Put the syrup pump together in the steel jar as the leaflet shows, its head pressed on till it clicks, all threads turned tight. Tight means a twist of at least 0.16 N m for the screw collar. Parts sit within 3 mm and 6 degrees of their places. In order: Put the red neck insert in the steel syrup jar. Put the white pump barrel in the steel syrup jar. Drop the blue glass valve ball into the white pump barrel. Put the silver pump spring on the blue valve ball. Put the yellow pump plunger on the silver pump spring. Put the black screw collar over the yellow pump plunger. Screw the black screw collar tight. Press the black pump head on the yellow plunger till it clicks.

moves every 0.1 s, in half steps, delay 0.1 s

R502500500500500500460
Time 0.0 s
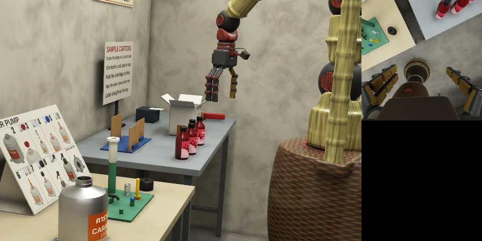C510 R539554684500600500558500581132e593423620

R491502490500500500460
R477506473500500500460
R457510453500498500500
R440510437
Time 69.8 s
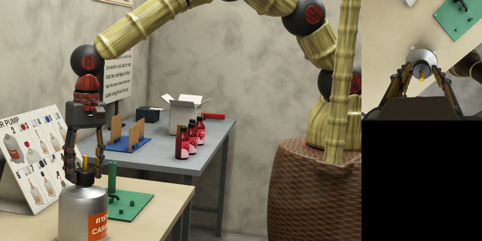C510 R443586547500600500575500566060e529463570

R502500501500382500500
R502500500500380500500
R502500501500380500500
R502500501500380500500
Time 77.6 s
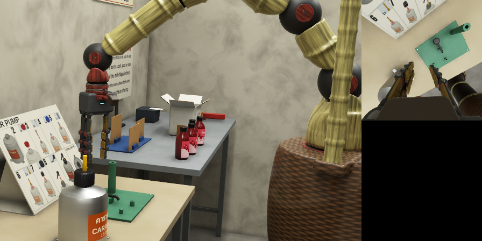C510 R441590601500600500565500576047e527462598

R500562574500464500500
R500566572500464502500
R499566568500464502500
R501568560500464502500
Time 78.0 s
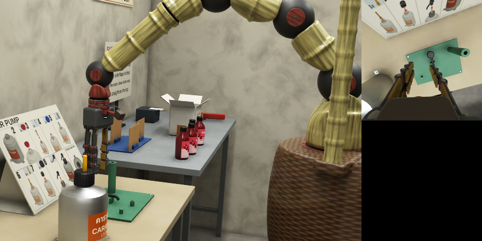C510 R440604617500600499542500591047e522471606

R501566551500466502500
R501554535502472501500
R501538518502480501500
R501520506
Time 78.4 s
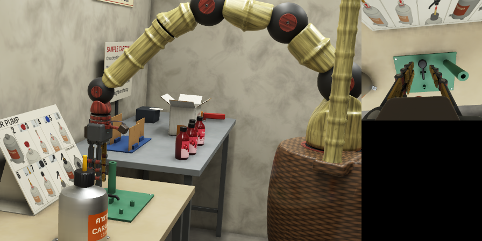C510 R440615624500600500523500597047e519478610

hold
R504500499500500500500
hold
R502500500
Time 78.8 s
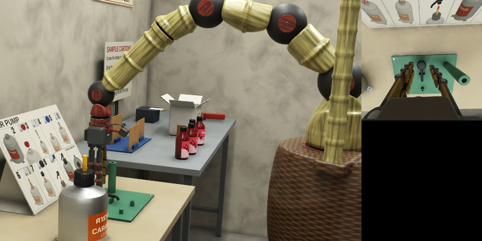C510 R440616625500600500521500598047e518480611

hold
hold
R502512500
R502522500500502502500
R504530501
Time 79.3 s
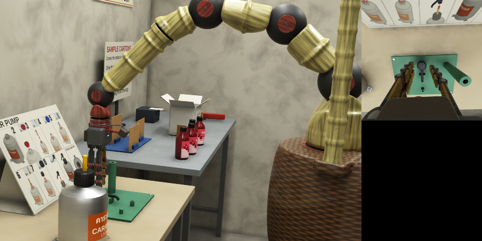C510 R440618625500600500521500598047e518481611

R502526501
R502524501
R500518500500500500475
R502512500
